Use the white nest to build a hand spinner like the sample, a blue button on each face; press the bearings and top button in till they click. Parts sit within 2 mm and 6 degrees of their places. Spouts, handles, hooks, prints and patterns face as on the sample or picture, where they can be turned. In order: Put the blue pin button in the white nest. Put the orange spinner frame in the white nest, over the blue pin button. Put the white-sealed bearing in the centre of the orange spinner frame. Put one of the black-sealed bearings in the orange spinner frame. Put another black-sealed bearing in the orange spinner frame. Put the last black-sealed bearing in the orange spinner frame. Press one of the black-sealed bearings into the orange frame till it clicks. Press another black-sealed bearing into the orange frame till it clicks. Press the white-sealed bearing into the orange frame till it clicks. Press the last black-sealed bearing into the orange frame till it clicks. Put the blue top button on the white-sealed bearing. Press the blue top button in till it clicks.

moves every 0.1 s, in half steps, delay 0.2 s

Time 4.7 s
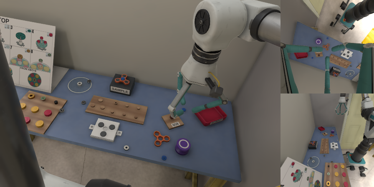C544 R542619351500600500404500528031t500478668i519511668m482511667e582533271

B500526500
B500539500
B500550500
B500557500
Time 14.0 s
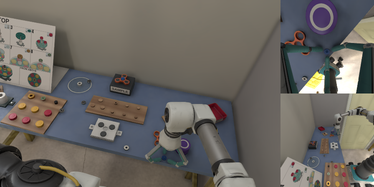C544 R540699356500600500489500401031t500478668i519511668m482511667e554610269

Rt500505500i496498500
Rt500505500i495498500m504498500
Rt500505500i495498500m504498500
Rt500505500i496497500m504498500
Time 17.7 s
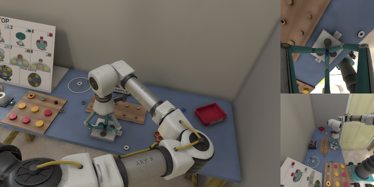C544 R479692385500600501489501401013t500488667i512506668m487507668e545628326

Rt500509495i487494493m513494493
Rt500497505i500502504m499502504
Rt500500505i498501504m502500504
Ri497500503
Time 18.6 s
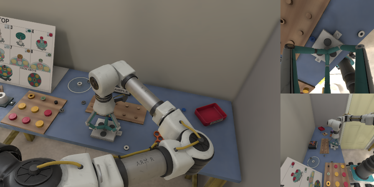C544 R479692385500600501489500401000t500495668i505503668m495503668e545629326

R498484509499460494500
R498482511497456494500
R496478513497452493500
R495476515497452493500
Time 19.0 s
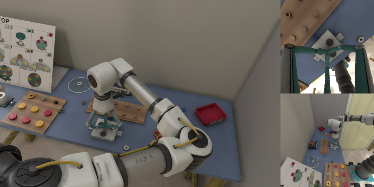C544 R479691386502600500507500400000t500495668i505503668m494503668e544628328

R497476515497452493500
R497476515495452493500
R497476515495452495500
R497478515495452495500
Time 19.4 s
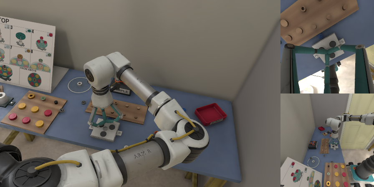C544 R479687389506600499535497406000t500495668i505503668m494503668e542626332

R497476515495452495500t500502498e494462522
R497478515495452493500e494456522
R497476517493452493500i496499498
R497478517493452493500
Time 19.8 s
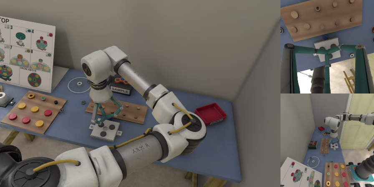C544 R479683392511599498562492422000t500494667i505502668m494503668e540620338

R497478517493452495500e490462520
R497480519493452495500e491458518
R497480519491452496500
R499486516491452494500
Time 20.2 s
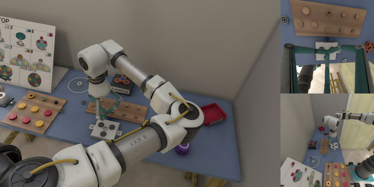C544 R479680395514599497579487441000t500494667i505502668m494503668e538616341

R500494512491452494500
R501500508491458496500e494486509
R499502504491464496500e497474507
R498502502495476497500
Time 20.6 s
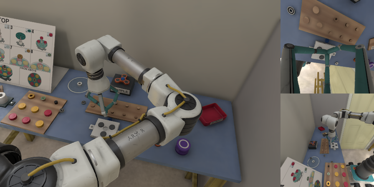C544 R480678397518598496592481466000t500494667i505502668m494503668e536611345

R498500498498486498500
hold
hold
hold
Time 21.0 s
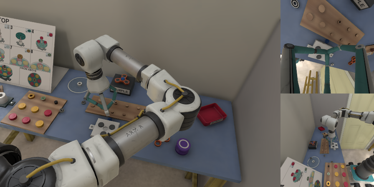C544 R480679398520598496596479480000t500494667i505502668m494503668e535608346

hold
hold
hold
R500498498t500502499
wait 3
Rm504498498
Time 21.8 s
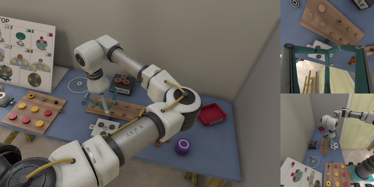C544 R480679398520598496596479480000t500494667i505502668m494503668e535608346

Rt500506503i494499501m506496501
Rt500528514i492499521m507496521
Rt500552516i491501537m508495537
Rt500570503i492502536m506494535
Rt500569482m507491517
Rt500535485i494498505m504497505
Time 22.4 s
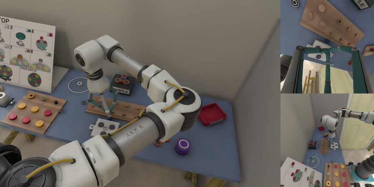C544 R480679398520598496596479480018t500524691i506512702m494505702e535608346

Rt500514492i496498500m501501501
Rt500502499i499499499m498503500
Rt500475516i497495487m502501487
Rt500447525i507498461m497504463
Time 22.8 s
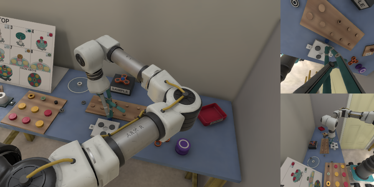C544 R480679398520598496596479480046t500576673i500510713m498499712e535608346

Rt500433522i512501446m489510442
Rt500451511i516503448m485513451
Ri509504469
Rt500485503i503501486
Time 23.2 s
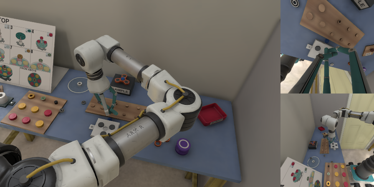C544 R480679398520598496596479480015t500532694i504506679m499497674e535608346

Rt500495500i502500496m498501497
hold
R504506501i501500499
R511516506500498500500i500499500
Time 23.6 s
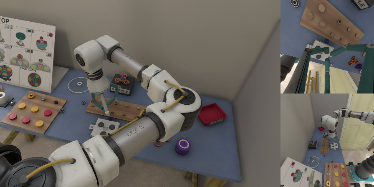C544 R480679398520598496596479480009t500501699i513509646m487508647e535608346

R518530511500496500500i500499500
R523540512500496500500
R518540509
R509532504500498500500
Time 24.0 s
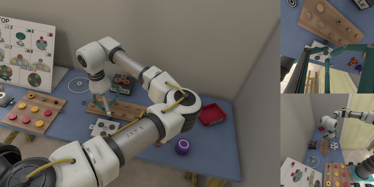C544 R482681399520598496596479481008t500500699i514508646m486508646e536609345

R500522502
R498516500
R494508501
R490502500
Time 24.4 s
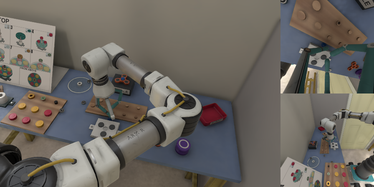C544 R485688400520598496596479482008t500500699i514508646m486508646e536611344

R480500502
R470498504
R460498506
R452498507
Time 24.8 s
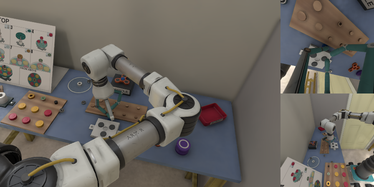C544 R483689400520598496596479482008t500500699i514508646m486508646e535612346

R449498508e473498532
R449498508
R451498507
R454498507
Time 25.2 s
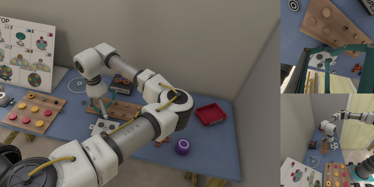C544 R477689402520598496596479483009t500500699i514508646m486508646e532613350

R464498505
R472496503t500500501
R484494501
R490490500
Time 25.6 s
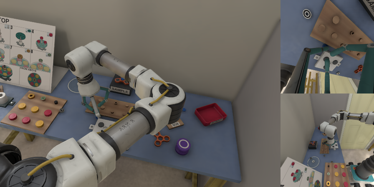C544 R469689403520598496596479482009t500500699i514508646m486508646e526612356

R496482499
R497474496
R497470494500490500500
R495472493500478500500
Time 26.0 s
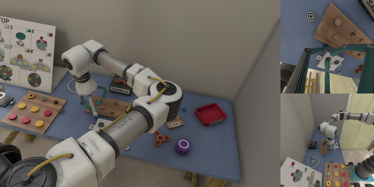C544 R467688403520598496596479482008t500500700i514508646m486508646e526612356

R494476491500468500500
R494478491500464498500
R494478491500462498500
R494478491500462500500
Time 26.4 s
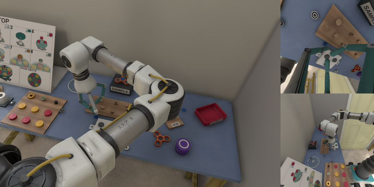C544 R467683402520598499598480495008t500500700i514508646m486508646e527609355

R494478489500462500500
R494478489500462500500
R494484491500470500500
hold
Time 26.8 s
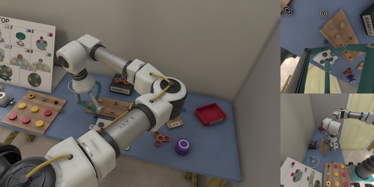C544 R466680402521598503597479514008t500500700i514508646m486508646e528607354

hold
R498496498
hold
hold
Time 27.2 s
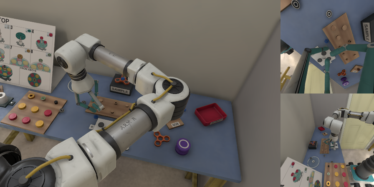C544 R466679401520598506594479527008t500500700i514508646m486508646e529606353

hold
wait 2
R503510506
R509522513
R514536518
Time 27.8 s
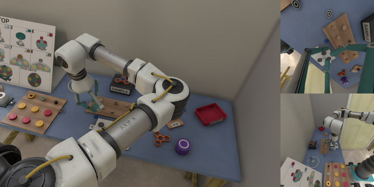C544 R466679401520598505594479527008t500500700i514508646m486508646e529606353

R514542518
R509540513
R503532506
R500522500
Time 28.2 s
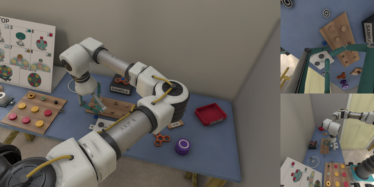C544 R468685404520598505594479527008t500500700i514508646m486508646e529609353

R498514498
R491508496
R485502495
R472498491
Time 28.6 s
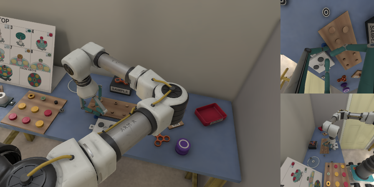C544 R469689404520598505594479527008t500500700i514508646m486508646e529611353

R461496489
R453498487
R453498487
R459498487
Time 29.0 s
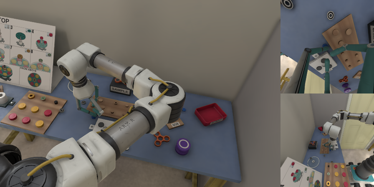C544 R464689403520598505594479527008t500500700i514508646m486508646e527612355

R470496490t500499500
R480492494
R491488496
R496480499
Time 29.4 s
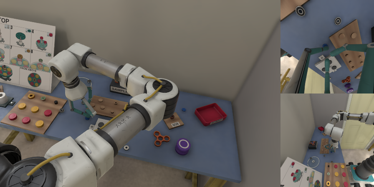C544 R458689401520598505594479527008t500500700i514508646m486508646e523612358

R498472498
R497470494
R494470491
R494472489
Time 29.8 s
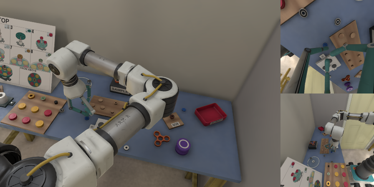C544 R457686401520598505594479527008t500500700i514508646m486508646e523611359

R493472487
R493472487
R493472487
R494480491
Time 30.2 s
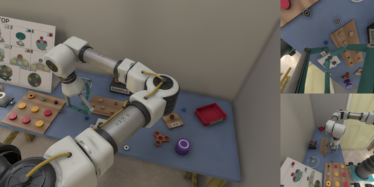C544 R457681399520598506594479527008t500500700i514508646m486508646e523609359

hold
hold
hold
hold
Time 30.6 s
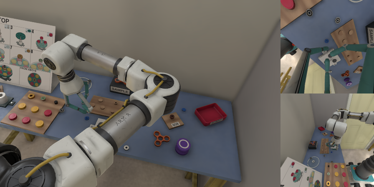C544 R456678398520598505594479527008t500500700i514508646m486508646e523607359

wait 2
Rt500495501i502501505m498501505
Rt500472507i513507528m487507528
Rt500448508i539522549m461522549
Rt500427501i556532545m445532545
Rt500446497i548528524m452528524
Rt500461493m475515506
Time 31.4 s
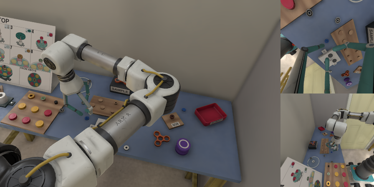C544 R456678398520598505594479527052t500471707i529517677m471517677e523607359

Rt500479495i513508500m488507500
Rt500488496i507504499m493504499
hold
Rt500505499i494497499m505497499
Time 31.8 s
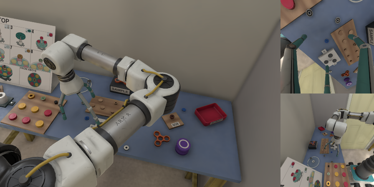C544 R456679398520598505594479527169t500408702i579545701m422545700e523607359

Rt500511500i490494500m510494500
Rt500511500i490494500m510494500
Rt500511500i490494500m510494500
Rt500511500i490494500m510494500
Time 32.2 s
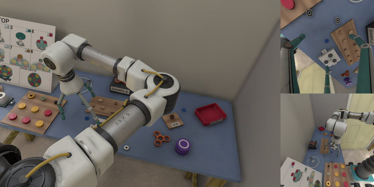C544 R456679398520598505594479527165t500410700i577544700m424544700e523607359

Rt500511500i491495500m510495500
Rt500511500i490494500m510494500
Rt500511500i490494500m510494500
Rt500511500i490494500m510494500
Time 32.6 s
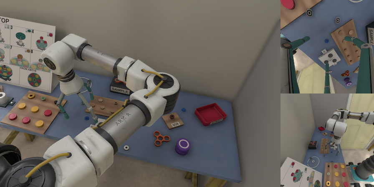C544 R456679398520598505594479527135t500425700i564537700m436537700e523607359

Rt500511500i490494500m510494500
Rt500511500i490494500m510494500
Rt500511500i490494500m510494500
Rt500511500i490494500m510494500
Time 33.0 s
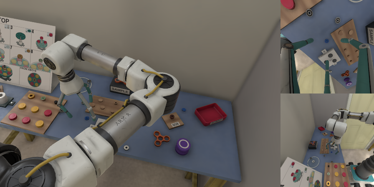C544 R456679398520598505594479527107t500439700i552530700m449529700e523607359

Rt500511498i490494494m510494493
Rt500512488i490494485m511494483
Rt500512478i490494474m510494473
Rt500512471i490495474m509495475
